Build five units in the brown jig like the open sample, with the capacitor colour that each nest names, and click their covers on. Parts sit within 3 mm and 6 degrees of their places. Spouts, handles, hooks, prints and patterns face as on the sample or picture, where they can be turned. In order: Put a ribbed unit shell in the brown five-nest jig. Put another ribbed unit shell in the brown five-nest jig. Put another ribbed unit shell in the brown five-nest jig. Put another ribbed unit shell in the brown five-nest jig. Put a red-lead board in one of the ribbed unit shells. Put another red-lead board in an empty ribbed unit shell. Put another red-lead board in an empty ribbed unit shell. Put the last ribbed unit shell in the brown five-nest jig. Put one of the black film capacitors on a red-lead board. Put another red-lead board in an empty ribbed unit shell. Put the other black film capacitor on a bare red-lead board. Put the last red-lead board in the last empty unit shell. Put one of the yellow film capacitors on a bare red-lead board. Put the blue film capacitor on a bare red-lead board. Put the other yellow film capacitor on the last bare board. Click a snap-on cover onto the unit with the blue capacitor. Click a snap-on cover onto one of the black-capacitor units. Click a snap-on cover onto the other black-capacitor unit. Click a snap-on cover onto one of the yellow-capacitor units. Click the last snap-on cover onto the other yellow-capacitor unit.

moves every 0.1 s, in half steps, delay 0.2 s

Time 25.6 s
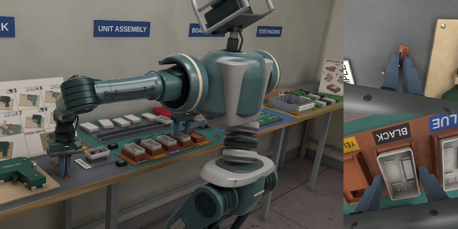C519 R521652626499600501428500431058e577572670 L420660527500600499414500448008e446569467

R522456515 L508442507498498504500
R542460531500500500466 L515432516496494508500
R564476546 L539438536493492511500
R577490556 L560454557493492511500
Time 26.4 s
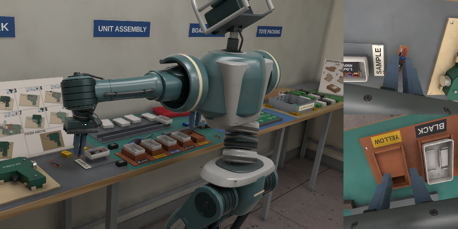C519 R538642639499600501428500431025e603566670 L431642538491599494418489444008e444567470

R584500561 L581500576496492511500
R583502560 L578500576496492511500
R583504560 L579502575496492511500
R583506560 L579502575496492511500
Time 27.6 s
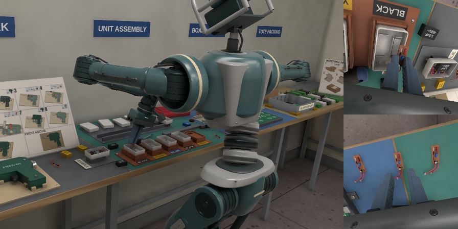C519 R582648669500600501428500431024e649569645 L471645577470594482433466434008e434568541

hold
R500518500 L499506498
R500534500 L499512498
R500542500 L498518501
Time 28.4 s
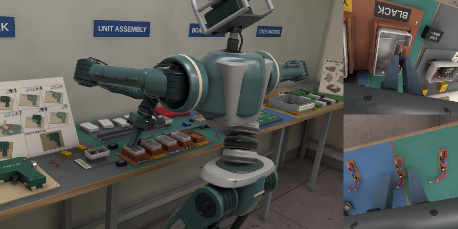C519 R582658669500600501428501431024e646569648 L471649577470594482433466434008e435570541

R500504500 L500508500
hold
hold
hold
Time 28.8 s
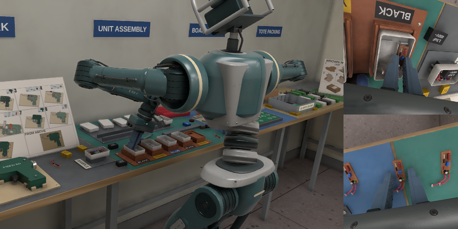C519 R582659669500600501428501431024e645569649 L471651577469594483433466434008e435571542

R500500500499500498484 L500502500500500500508
hold
R498500501500500500500
hold
R500500500500500500497
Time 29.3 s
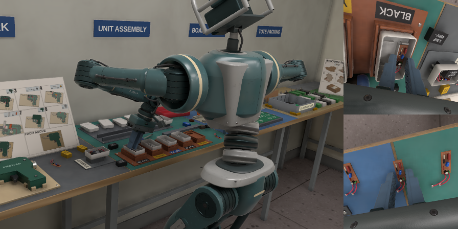C519 R582659669501600500428501431009e645569649 L471651577469594483433466434016e435571542

hold
R500490500 L499490498
R500472500 L499472498
R495450497500500503500 L485462494502498499500
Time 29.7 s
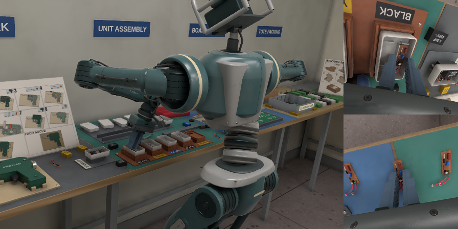C519 R582658669501600500428501431008e645569649 L471650577469594482433466434016e435571542

R488436491498500507500 L461462483505492496500
R470436478496500508500 L436472471507488492508
R447448463495500509500 L427486466508488491500
R430468451493500508500 L423496464509488493500
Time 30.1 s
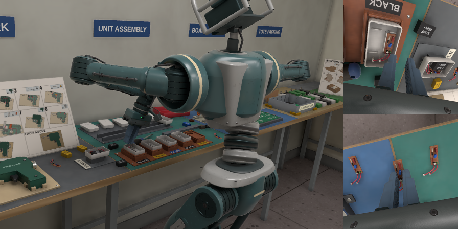C519 R580648668497600500428498431008e648569646 L466644575472595484435469431017e433567536

R424488445493500508500 L422498465509488493500
R421498442493500511500 L422500465508488494500
R421500442493500511500 L423500464507488492500
R421500442495500509500 L423500464507488492500
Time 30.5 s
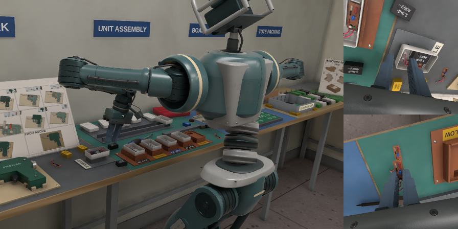C519 R563642656490599495428489431008e641569653 L448642566480597488440478423024e430565508

R420500444495500509500 L422500465507488492500
R421500442493500511500 L423500464507488492500
R421500442493500511500 L422498465508488494500e516496446
R420500444496500511500 L423500464507488492500
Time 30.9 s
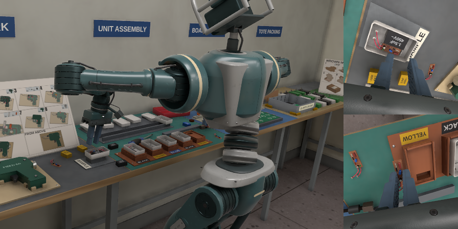C519 R546642644483598491429482432008e627570662 L431643559487599491446486417024e433566492

R420502444496500511500e400472538 L424504465507488492500
R424504445493500511500e401470530 L424514465507488492500
R429502452495500509500 L427522466507486492500
R441506455495500509500 L439528472505486491500
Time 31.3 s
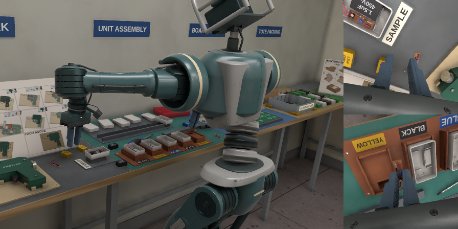C519 R529643632476596487431474432008e607567670 L415644551494600496453493412024e436566484

R453508466493500511500 L453526479505488491500
R470506478495500509500 L469520486505492493500
R487502490
L499502498500498500500
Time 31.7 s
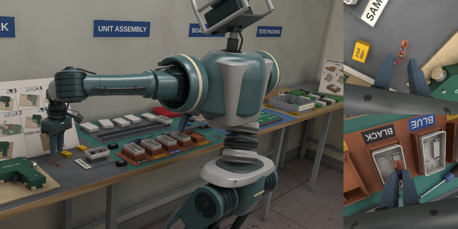C519 R520644625470594484433467434008e598569671 L405649547500600499460499408024e436567484

hold
hold
R500506503 L500518500
R500514503500498500500 L502534499
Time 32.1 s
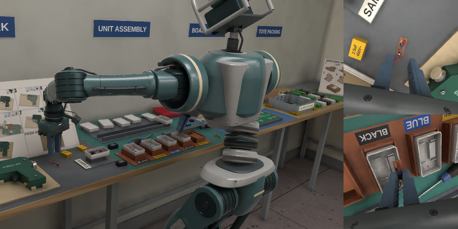C519 R519644624469594483433466434008e597570671 L405649546500600499461500408024e436568484

R500520503 L502542499
R500520500 L500538500
R500518500 L500530500
R500516500 L500522500e494498512
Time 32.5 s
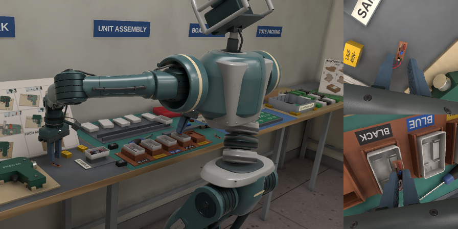C519 R519648625469594483434466433008e596572671 L405657546501600499461500408024e435570486

R500512500 L500512500e498498507
R500508500 Le498500504
hold
hold
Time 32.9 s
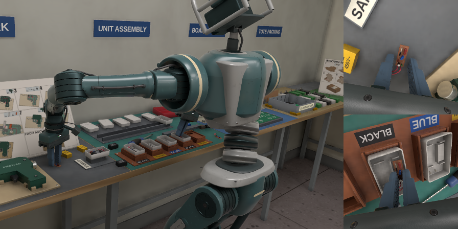C519 R519650625469594483434466433008e596573671 L405660546500600499461500408024e435570487

hold
R500500500500500500508 L500500500500500500483
hold
hold
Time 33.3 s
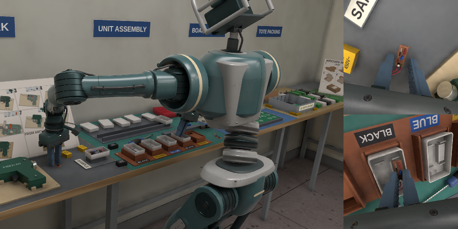C519 R519650625469594483434466433008e596573671 L405660546500600499461500408024e435570488

hold
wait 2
R500498500 L500496500500500500497
R500482500 L500482500
R499466506 L501462502
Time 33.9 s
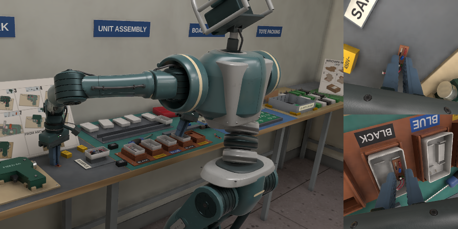C519 R519650625469594483434466433016e596573671 L405660546500600499461500408008e435570488

R493462523502500496500 L508442504498504504500
R488470543505498493540 L519430511495508507500
R482482555507496492540 L545438525493512508500
R482492560507496489539 L572454540493512508500
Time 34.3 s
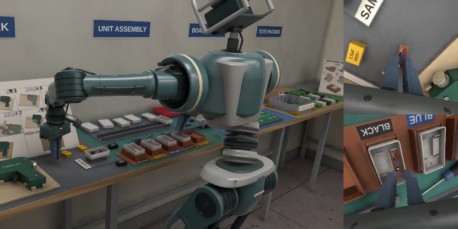C519 R518644628471594484433468433016e597570671 L406651547499600499460498408008e436568485

R481498563507498489500e480484503 L587476549495512507500
R481500563507498492500e482484499 L592492552495510507500
R481502563507498492500 L596502554493510508500
R481502563507498489500 L596502554493512508500e480494572
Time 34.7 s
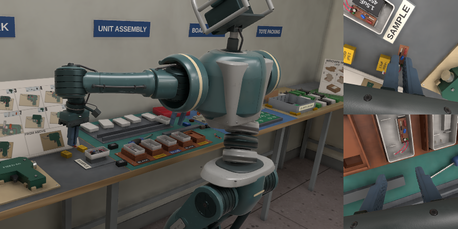C519 R514642642478597488433476430057e593566671 L423642557492600494452491413008e435565488

R480498562507496489500 L596500554495512507500e481490579
R482500560507496492500 L595500552495510507500e484492589
R483500562507498492500 L596502554495510507500
R483502562505498491500 L596502554492512506500
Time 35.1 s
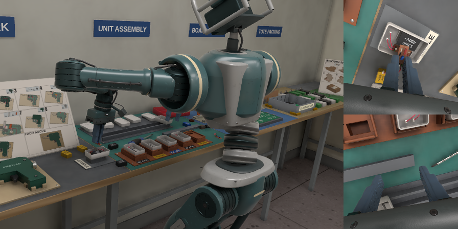C519 R510642653485598492433484427060e589565671 L441642566486599491446485417008e431564500

R481502563507498489500 L596500554492512506500
R481502563508496491500 L595500552492510506500
R481504563507496492500 L595500552494510505500
R482506560505498491500 L594502551494510505500e537508621
